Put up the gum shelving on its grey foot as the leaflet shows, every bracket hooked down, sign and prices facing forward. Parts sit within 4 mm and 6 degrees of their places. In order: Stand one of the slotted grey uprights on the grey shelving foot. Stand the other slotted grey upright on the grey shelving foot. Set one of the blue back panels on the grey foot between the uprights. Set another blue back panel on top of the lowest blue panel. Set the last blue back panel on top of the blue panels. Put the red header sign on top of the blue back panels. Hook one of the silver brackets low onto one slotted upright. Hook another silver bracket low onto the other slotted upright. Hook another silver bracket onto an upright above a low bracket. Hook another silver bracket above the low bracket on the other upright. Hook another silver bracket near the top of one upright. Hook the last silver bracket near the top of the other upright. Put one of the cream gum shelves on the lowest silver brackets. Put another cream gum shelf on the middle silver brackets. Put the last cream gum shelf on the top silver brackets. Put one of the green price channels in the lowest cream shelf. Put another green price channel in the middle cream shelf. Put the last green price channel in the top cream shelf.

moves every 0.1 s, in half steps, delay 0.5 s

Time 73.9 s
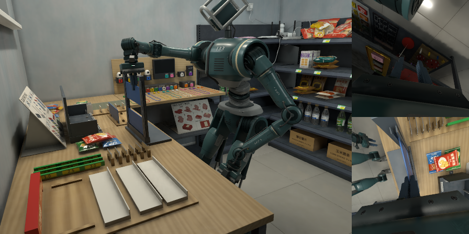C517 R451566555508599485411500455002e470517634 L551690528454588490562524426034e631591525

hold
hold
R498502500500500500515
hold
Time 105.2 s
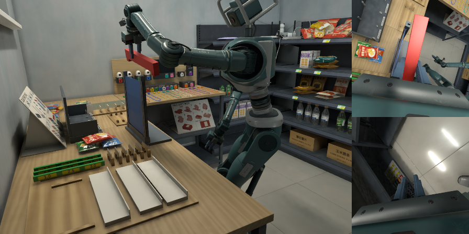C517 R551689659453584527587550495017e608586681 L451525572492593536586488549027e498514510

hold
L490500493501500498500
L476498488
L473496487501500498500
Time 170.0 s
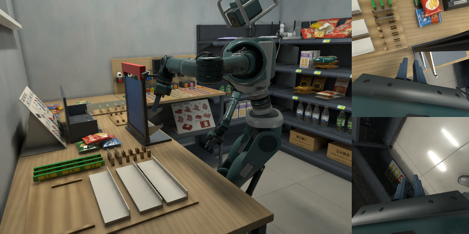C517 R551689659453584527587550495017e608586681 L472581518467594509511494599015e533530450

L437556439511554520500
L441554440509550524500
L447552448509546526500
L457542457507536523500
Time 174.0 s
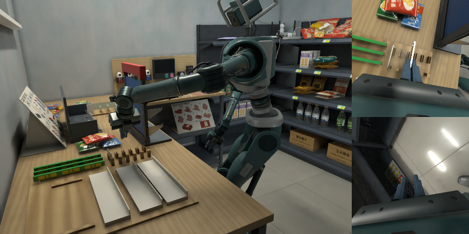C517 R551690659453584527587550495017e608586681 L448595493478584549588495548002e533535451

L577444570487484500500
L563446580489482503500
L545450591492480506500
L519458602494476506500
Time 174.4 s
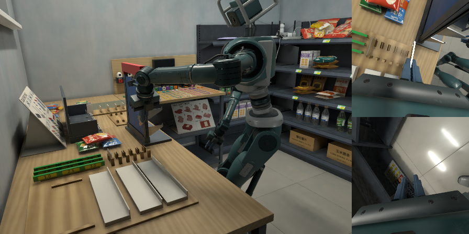C517 R551689659453584527587550495017e608586681 L470582505483590539582492556002e545530444

L495466610496472505500e388486566
L473478613499468502500e379480586
L459486611501462498500e384478604
L454492609499460496500
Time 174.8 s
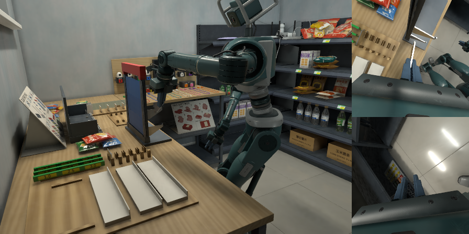C517 R551689659453584527587550495017e608586681 L485571518478593529575497566002e545529444

L450496608499458497500
L448500605498456499500
L447500605497454501500
L443502604497452503500
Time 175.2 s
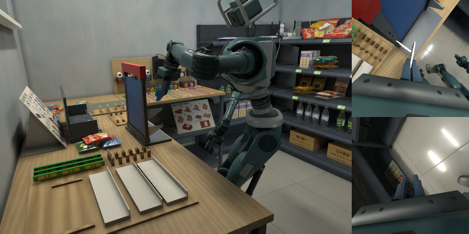C517 R551689659453584527587550495017e608586681 L485564540470593520561502579002e523526458

L441502601496450505500
L438504598497446510500
L436502593498444514500
L437502583501444517500
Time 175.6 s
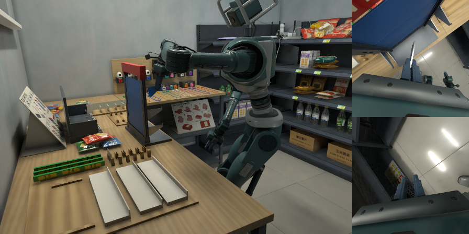C517 R551689659453584527587550495017e608586681 L475563563468594510533502594002e503523484

L442502572503448518500
L454502555503460516500
L467500538502472513500
L480500517501484509500
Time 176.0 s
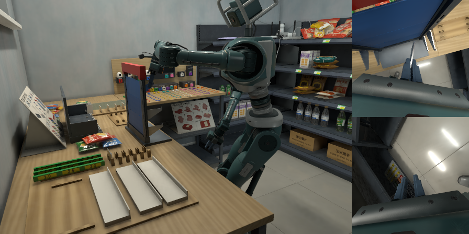C517 R551689659453584527587550495017e608586681 L461564588464593492491505599002e497520523

hold
hold
hold
hold
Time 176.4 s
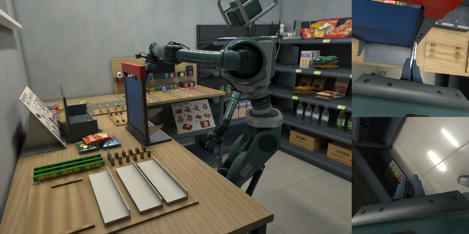C517 R551690659453584527587550495017e608586681 L451564602459589480457501590002e502521545

hold
L492496500504500499500
L484492499509500499500
L484492497507500498500
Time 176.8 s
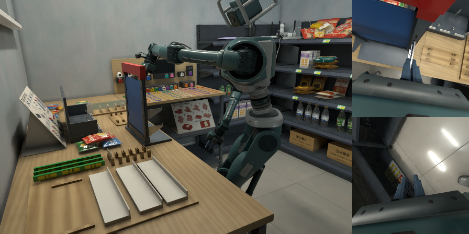C517 R551689659453584527587550495017e608586681 L449564604458588478453500588002e502521547

L491498495
L497500497
L499500496
L499500496
L499498496
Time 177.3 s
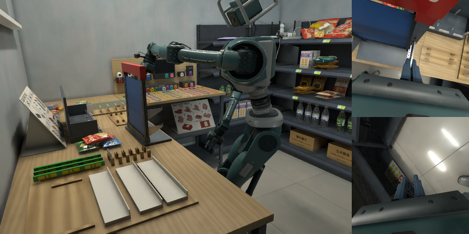C517 R551689659453584527587550495017e608586681 L447563604459589481453497588002e502520546

hold
L499496497
L499494497
L497492497
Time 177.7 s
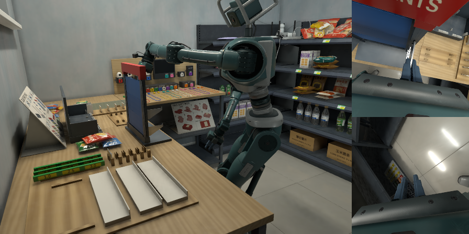C517 R551689659453584527587550495017e608586681 L446563603459589482453497588002e502520545

L496494499
L498496499
L498500499497500503500
L498504499494500506500
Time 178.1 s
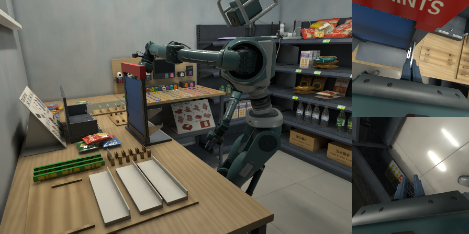C517 R551689659453584527587550495017e608586681 L446563602459589482453497588002e502520545

L497506501493500510500
L497508501493500510500
L498508499493500508500
L498506499494500505500
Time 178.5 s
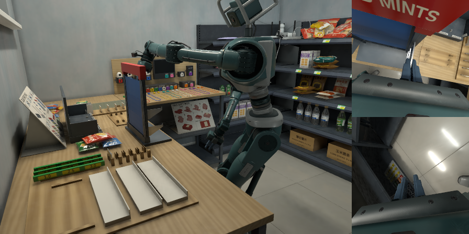C517 R551689659453584527587550495017e608586681 L446562602459590482453497588002e502520545

hold
hold
hold
L499500497
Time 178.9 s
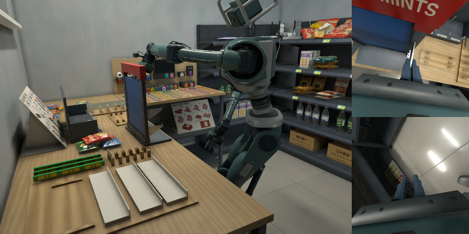C517 R551689659453584527587550495017e608586681 L445563602453586477453498588002e502520546

L495500496499500502500
L495502496
L496504499
L498504499
L500504500
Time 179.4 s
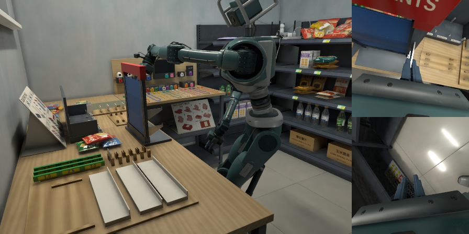C517 R551689659453584527587550495017e608586681 L445564602452584476453499588002e502521547

L500504500499500502500
L500506500
hold
L500502500499500502500
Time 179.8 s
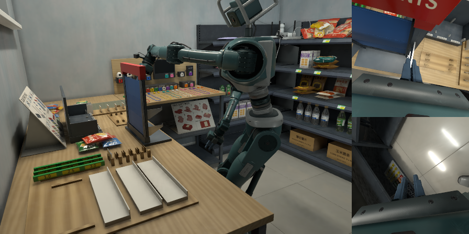C517 R551689659453584527587550495017e608586681 L444564601452584475453499588002e502521547

hold
hold
hold
L502502501
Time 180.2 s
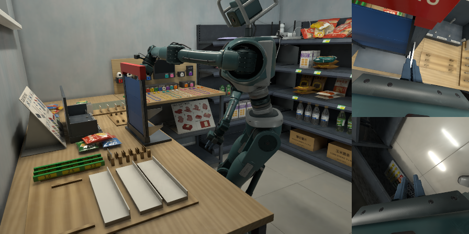C517 R551689659453584527587550495017e608586681 L444565601451584475453499588002e502521547

L504504501
L506506502497500501500
L504506501
L503506503500500500500
hold
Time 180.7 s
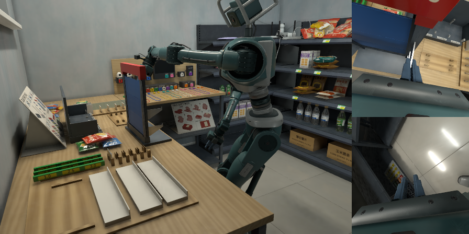C517 R551689659453584527587550495017e608586681 L444565601450583475453499588002e502521546

hold
L500506500501500498513
hold
hold
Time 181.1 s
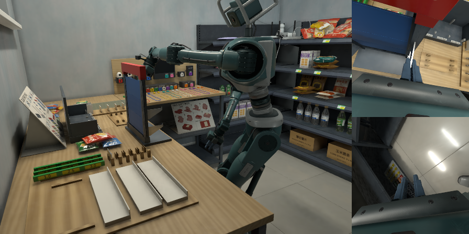C517 R551689659453584527587550495017e608586681 L445566602449582474453499588002e502522547

hold
hold
hold
L512480508
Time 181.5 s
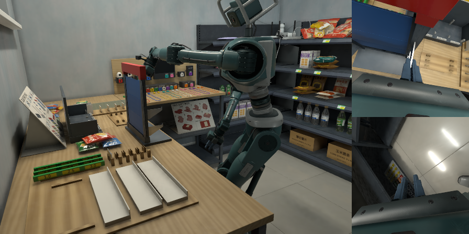C517 R551689659453584527587550495017e608586681 L445566602449582474453499588009e502522547

L523462513
L529452515
L531454514
L543456503502502501500
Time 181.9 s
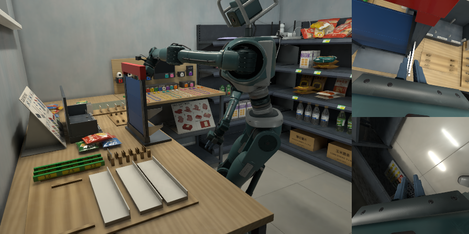C517 R551689659453584527587550495017e608586681 L445567602449582474453499588015e502522547

L556460488504504499500
L557476472502500501500e489474448
L549494465498496499500e495466461
L529502475
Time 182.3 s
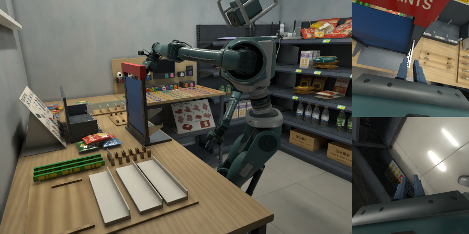C517 R551689659453584527587550495017e608586681 L451558604449582474453499588015e503517548

L512502489
hold
hold
L500502500498500499500
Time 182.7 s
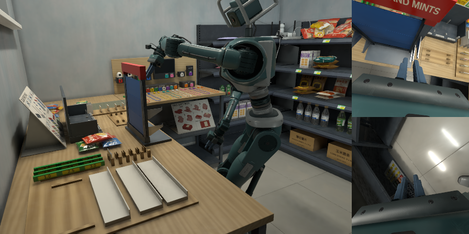C517 R551689659453584527587550495017e608586681 L461552601448582476454497589015e501513541

hold
B499501500
B498506500
B496513500
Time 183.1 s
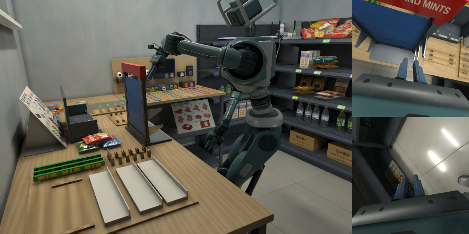C517 R551689659453584527587550495017e608586681 L463552598449582475453498588015e501510538

B494521500
B492527500
B490531500
B489533500
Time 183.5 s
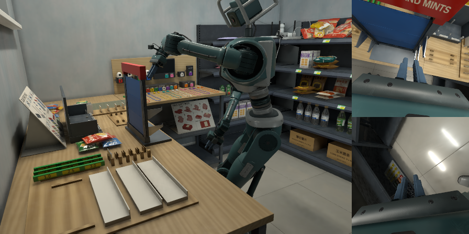C517 R552690659453584527587550495017e608586681 L464553598449582474453499588015e501510538

B489533499
B490532499
B491530500
B493526500
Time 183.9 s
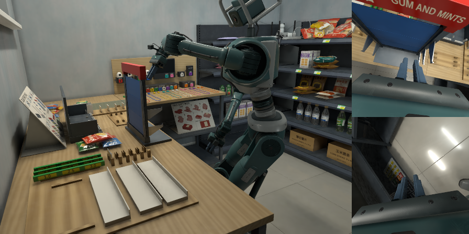C517 R552689647453584527587550495017e609586669 L464553586449582474453499588015e502510526

B494519500
B496512500
hold
L499500502
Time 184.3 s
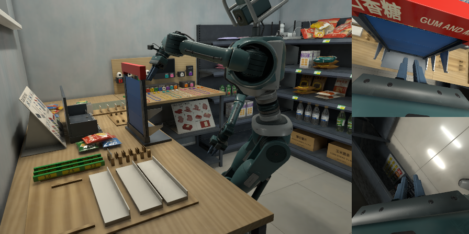C517 R554689632453584527587550495017e610586654 L466553572449582474454499589015e504510512

hold
hold
hold
E499501
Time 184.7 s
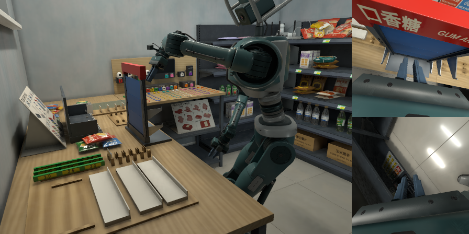C517 R554689626453584527587550495017e611586648 L466552565449582474454499589015e504510505

E486507
E464517
E447525
E447524
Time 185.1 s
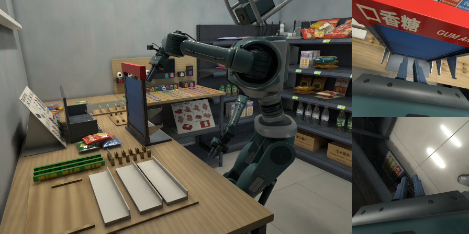C517 R554689626453584527587550495017e610586649 L466552566449582474454499589015e504510506

hold
hold
hold
hold
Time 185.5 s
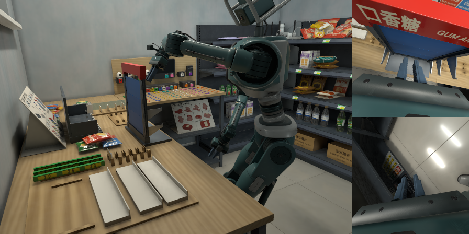C517 R554689626453584527587550495017e611586648 L466553566449582474454499589015e504510506

hold
hold
hold
L514506473500514496500e493486455
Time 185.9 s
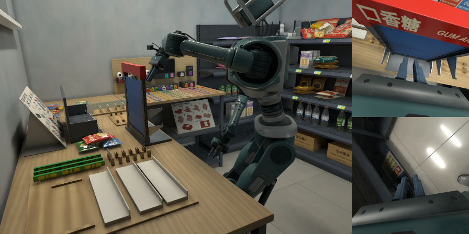C517 R554689626453584527587550495017e611586648 L466553566449582474454499589015e504510506

L532516444500530494500e488478409
L545522417503542492500e486490369
L552528403505550492500e494506347
L551530397505552492500
L541536394505552492500
L517546395505550490500e540558338
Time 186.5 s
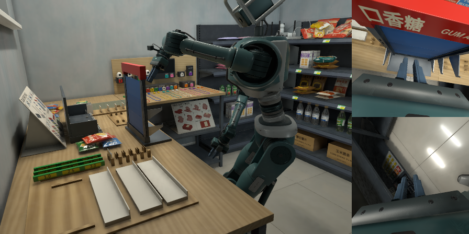C517 R554690626453584527587550495017e610586649 L469554560448583480463500593015e503508496

L489554395503548486500e555564353
L458560405501546484500e560554384
L439562418501544484500e554542415
L427564425501544488500e540538446
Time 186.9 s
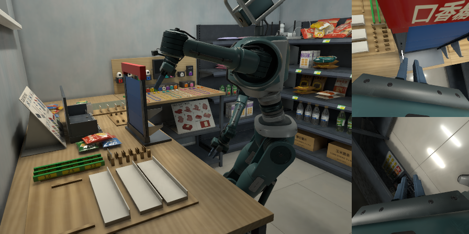C517 R554689626453584527587550495017e610586648 L478559542448585499495498600015e502509471

L420564431500544494500e526532468
L420566433502544500500e519528477
L420566433504544502500
L422568433504542506500
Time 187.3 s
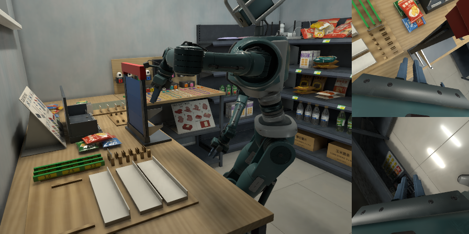C517 R554689626453584527587550495017e611586648 L471573519462590519534494594015e515523436

L424568433505542510500
L426570433507542514500
L430570433509540519500
L440562440509534521500
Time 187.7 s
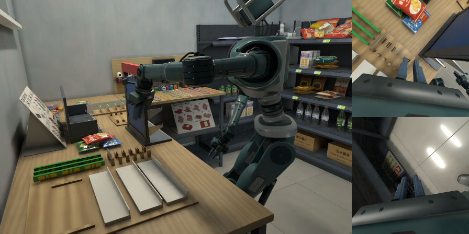C517 R554689626453584527587550495017e610586648 L456585506471591530558492581015e519528431

L453550453507526518500
L476528474503516512500
L493510492502506504500
hold
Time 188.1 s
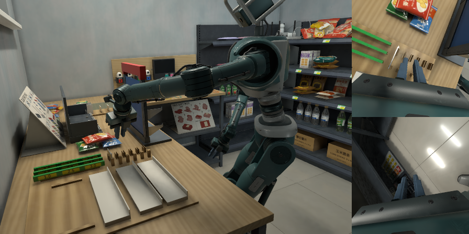C517 R554689626453584527587550495017e610586648 L440600491475587543580494560015e519536432

hold
hold
hold
L500498500
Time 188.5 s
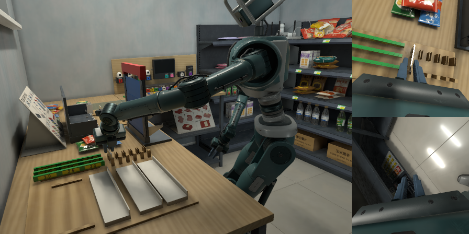C517 R554689626453584527587550495017e610586648 L431609483474582551589500546015e516545437

L498498500
hold
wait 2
L504514506502500502500
L507528510
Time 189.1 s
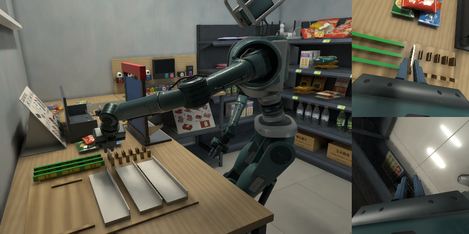C517 R554689626453584527587550495017e610586648 L431609483474582551589500546015e516545437

L506536506502500500500
L502534502
L500522500
hold
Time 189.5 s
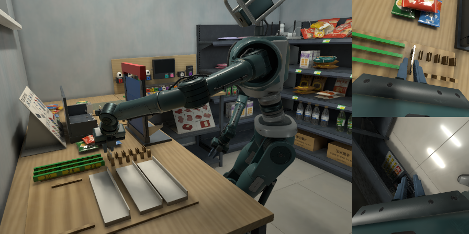C517 R554689626453584527587550495017e610586648 L431609484473581552589500546015e516545437

L500500500
L502502500500500500485
hold
L500500500
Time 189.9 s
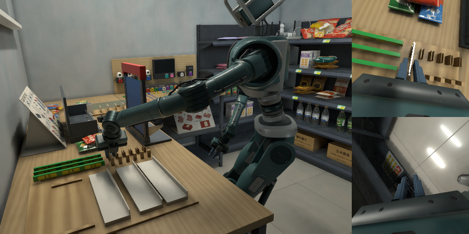C517 R554689626453584527587550495017e610586648 L432616484473581552589500546015e516548438

hold
hold
hold
L500458500
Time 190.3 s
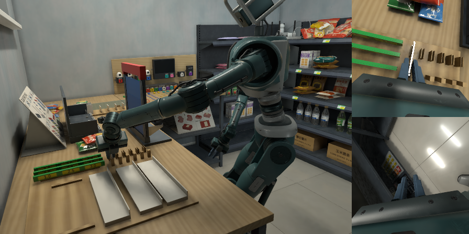C517 R554689626453584527587550495017e610586648 L432616484473581552589500546003e517549438

L502420502500498498500
L517408515497490490500
L538424532493482478500
L561436550490470469500
L578444563486460465500
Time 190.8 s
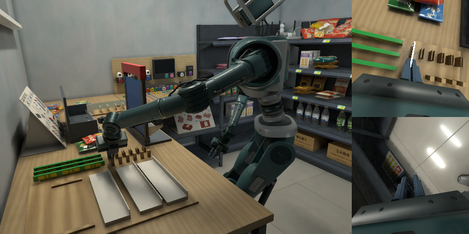C517 R554689626453584527587550495017e610586648 L432613484473581552589500546002e517547437

L588448568484452467500
Re500502500 L590450566482448471500e492452507
L592452566481446477500
L592454566481446483500
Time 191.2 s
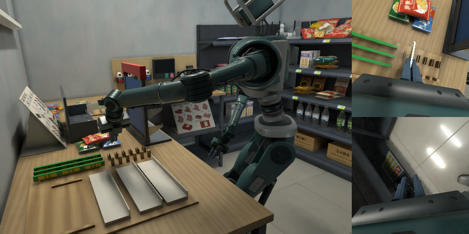C517 R554689626453584527587550495017e610586648 L440596491478587545581490558002e518537433

L594456566481444489500
L592456564480442493500
L588456568480442499500
L580458571482442507500e456450587
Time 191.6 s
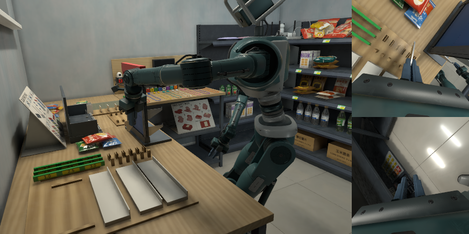C517 R554689626453584527587550495017e611586648 L459585505484595526552486584002e517527434

L559460576483442515500e457446605
L535462578486444523500e462452620
L501466580492448532500e472460620
L475470575496456536500e485466613
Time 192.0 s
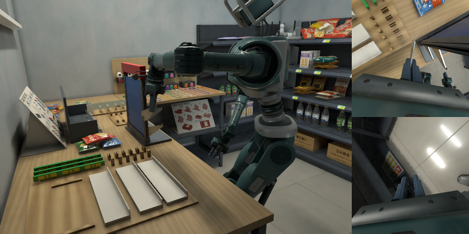C517 R554689626453584527587550495017e611586648 L477577516483598507518496598002e513521440

L466480556498466530500
L470486538500476524500
L481492519501488514500
hold
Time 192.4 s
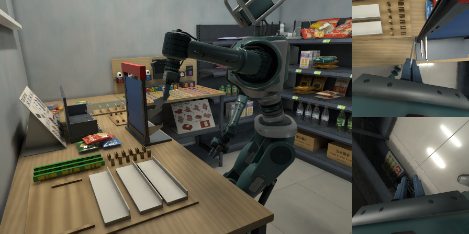C517 R554689626453584527587550495017e611586648 L487568535468594485472506596002e503508468

hold
hold
hold
L488494493504498496500
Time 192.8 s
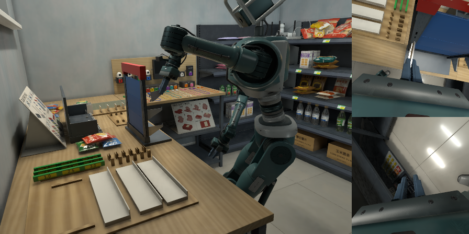C517 R554689626453584527587550495017e611586648 L482564544456587477454500589002e502505482

L479488487510498495500
L481490489
L488496493504500498500
hold
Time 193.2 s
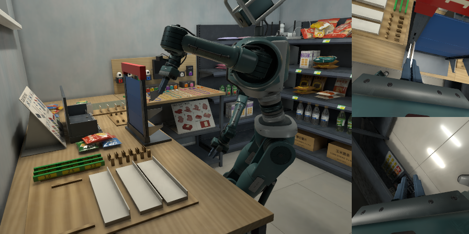C517 R554689626453584527587550495017e611586648 L482564544456587477454500589002e502505482

L498500496
L500500494
hold
L498498496
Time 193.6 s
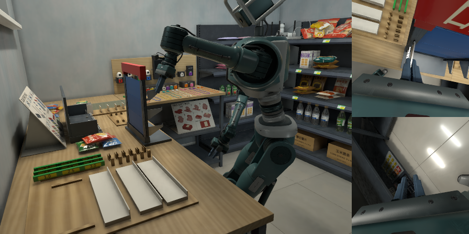C517 R554689626453584527587550495017e611586648 L478563542458589481453496588002e502506477

L498496496
L498494498
L496492498
hold
